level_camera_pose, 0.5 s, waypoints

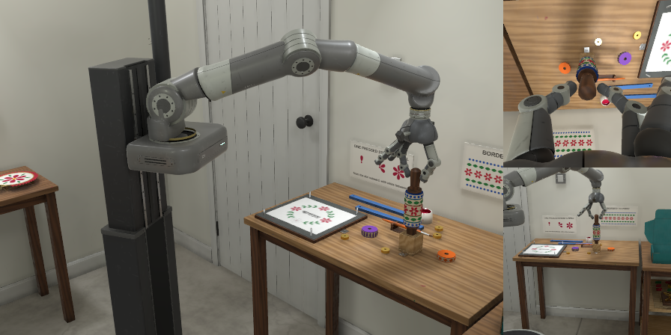R 486 585 1590, 0 100 0, -59 0 81, 36, tips 0 -31 176, 30 125 157, 0 29 178, -30 125 157. Base. Camera 853, -1 33 94, 100 3 0
R621646647500600500441500581036t500500500i500500500m500500500r500500500 B500500500

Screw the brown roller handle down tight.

R621646647500600500441500581027t500504500m500494499r500501499 B501500500
